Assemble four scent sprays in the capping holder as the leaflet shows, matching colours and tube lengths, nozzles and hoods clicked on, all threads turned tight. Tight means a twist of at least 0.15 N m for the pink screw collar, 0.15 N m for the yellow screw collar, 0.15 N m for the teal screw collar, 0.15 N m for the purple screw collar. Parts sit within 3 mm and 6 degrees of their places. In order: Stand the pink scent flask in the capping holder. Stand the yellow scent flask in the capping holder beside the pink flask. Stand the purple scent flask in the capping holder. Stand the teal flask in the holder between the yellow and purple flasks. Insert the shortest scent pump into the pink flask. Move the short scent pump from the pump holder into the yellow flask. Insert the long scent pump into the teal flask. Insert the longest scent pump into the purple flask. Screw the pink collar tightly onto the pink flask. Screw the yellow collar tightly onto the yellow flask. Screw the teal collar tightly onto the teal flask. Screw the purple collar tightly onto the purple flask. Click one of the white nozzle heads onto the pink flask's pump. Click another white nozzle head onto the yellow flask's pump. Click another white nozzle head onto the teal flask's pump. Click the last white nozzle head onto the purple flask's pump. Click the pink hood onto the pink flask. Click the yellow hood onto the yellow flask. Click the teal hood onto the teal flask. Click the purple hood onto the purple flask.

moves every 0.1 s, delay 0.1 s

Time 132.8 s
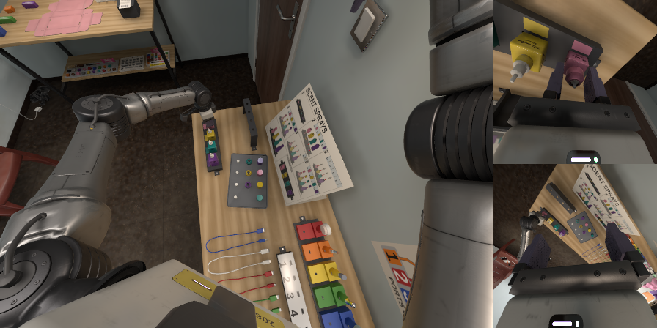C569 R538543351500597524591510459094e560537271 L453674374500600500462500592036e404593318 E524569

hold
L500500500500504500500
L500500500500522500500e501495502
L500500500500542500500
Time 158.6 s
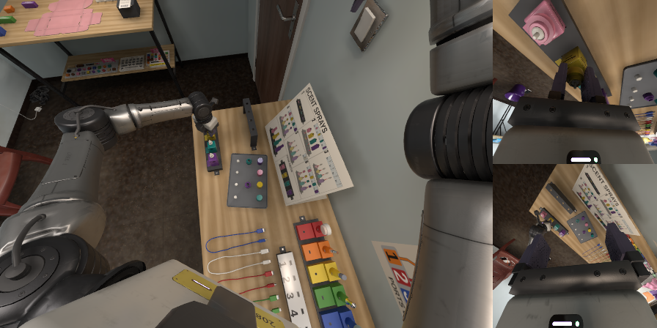C569 R538543351500597524591510459094e560537271 L456670357500600500578500438027e393596312 E524569

L499500501501555500500
L499500501501555500500e500493502
L500500501501556500500
L500500501500556500500
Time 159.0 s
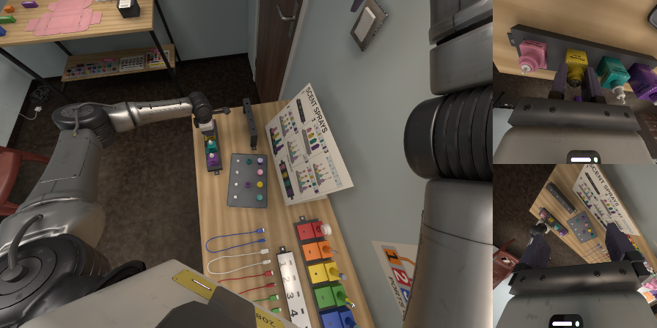C569 R538543350500597524591510459094e560537271 L456670357501600500511500401027e393594313 E524569

L500500500501555501500
L500500500501552500510
L500500501500534500500
hold
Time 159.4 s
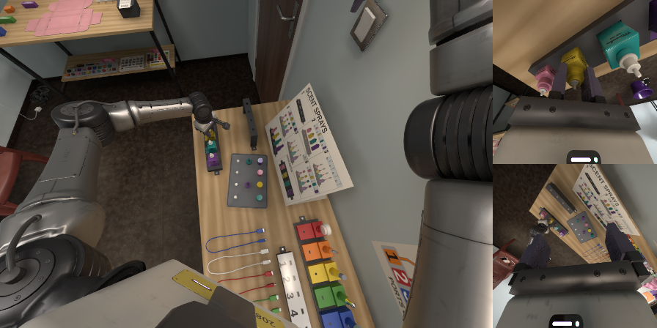C569 R538543351500597524591510459094e560537271 L456670356500600500446500416027e394593314 E524569

hold
L500500500501496500500
L500500499501479500500
L500500499500460500500e500501500
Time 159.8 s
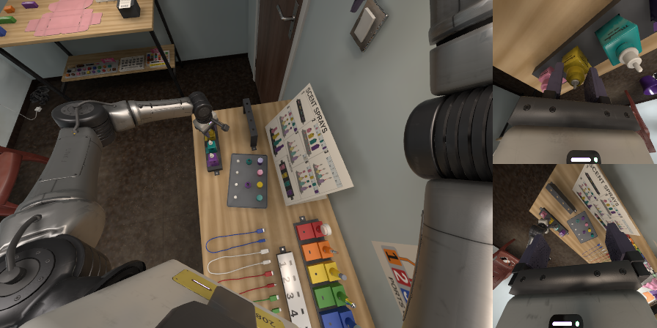C569 R538543351500597524591510459094e560537271 L456670357500600500440500420037e394593314 E524569

L500500500500450500500
L500500501500448500500
L500500500500448500500
L500501499500448500500e500503499
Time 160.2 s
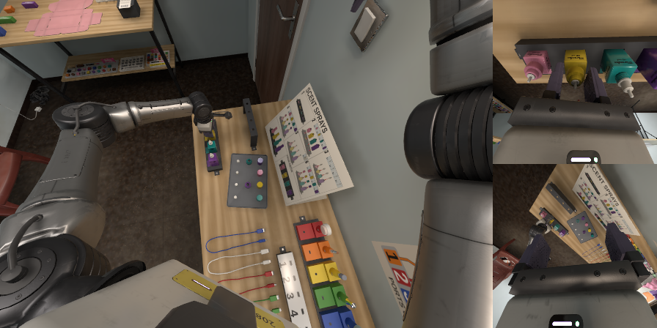C569 R538543351500597524591510459094e560537271 L456670357500600500497500400037e394594313 E524569

L500500500500448500500
L500500500500448499500
L500500500500448499500
L500500500500447500500e500502499
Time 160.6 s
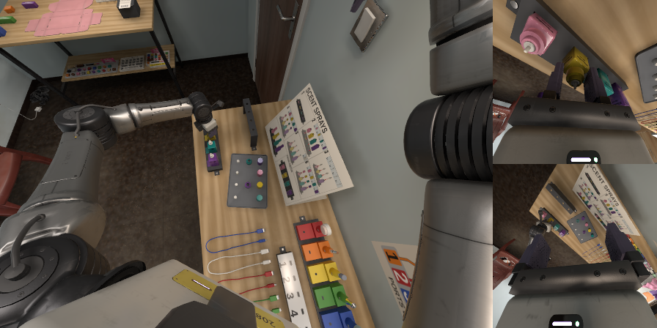C569 R538543351500597524591510459094e560537271 L456670357501600500572500431037e393596312 E524569

L500500500500448500500
L500500500500448500500
L500500500500448500500
L500499500500451500500
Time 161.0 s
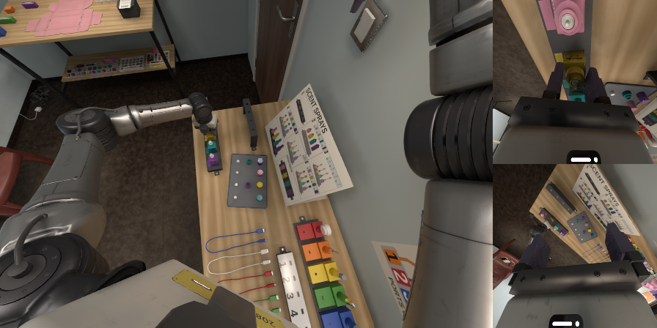C569 R538543351500597524591510459094e560537271 L456671357500600500600500498037e393597312 E524569

L500500500500468500500e500500500
hold
hold
hold
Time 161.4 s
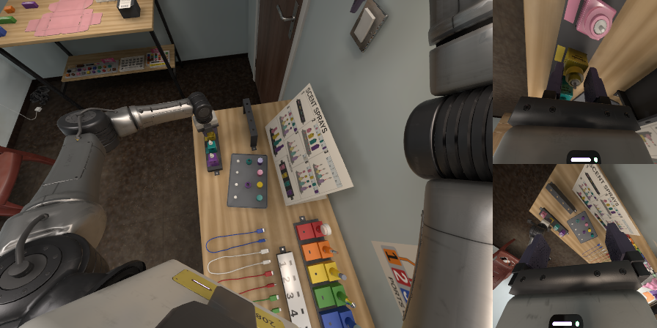C569 R538543351500597524591510459094e560537271 L456670357500600501594500535037e393598311 E524569

L500500500500500500463
L500500500
hold
hold
hold
